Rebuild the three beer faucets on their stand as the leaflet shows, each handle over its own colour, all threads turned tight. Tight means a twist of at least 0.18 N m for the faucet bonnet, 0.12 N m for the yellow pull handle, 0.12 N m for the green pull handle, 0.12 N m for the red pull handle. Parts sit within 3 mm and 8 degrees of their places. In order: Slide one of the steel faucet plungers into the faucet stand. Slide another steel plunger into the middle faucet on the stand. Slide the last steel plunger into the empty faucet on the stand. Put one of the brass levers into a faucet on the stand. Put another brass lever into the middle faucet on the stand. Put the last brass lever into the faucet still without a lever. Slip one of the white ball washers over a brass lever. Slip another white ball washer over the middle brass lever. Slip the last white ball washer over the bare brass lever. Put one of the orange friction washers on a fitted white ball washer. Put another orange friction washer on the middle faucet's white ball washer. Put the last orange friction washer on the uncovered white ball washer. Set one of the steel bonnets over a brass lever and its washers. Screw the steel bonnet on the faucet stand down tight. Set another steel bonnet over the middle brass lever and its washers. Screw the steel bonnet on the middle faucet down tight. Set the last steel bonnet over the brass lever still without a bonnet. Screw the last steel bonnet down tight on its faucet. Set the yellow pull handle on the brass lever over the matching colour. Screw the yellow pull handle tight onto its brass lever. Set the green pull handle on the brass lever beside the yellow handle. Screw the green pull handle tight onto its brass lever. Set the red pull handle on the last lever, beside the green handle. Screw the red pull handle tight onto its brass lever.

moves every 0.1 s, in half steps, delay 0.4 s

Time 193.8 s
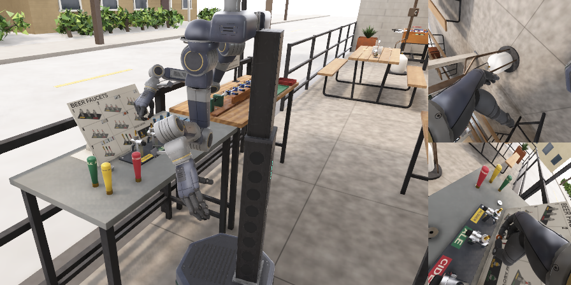C524 R422631598502600502451503413003t518533606i518559608m507544564r490542557l478542552e495598657 L498634445569569523521451584096t515512623i521394624m504394625r487393622l472396602e490617518

R492506463
R496506474
R495506482e486494495
R499504488
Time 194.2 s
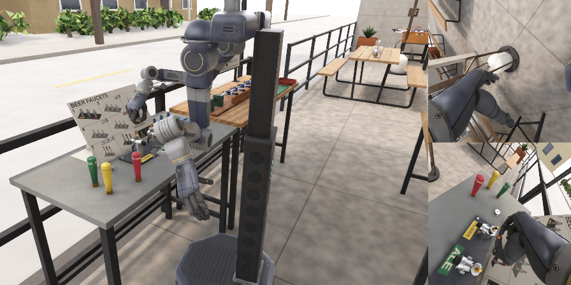C524 R417631583502600502451503413003t518533606i518559608m507544564r490542557l478542552e485596651 L497634445569569523521451584096t515512623i521394624m504394625r487393622l472396602e490617519

hold
hold
hold
hold
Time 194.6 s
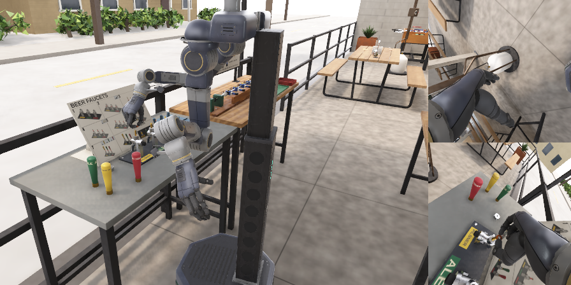C524 R416632577501600502451503413003t518533606i518559608m507544564r490542557l478542552e482595649 L498634445569569523521451584096t515512623i521394624m504394625r487393622l472396602e490617518

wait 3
R502498502
hold
hold
R502500502
hold
hold
R502508500500498500500
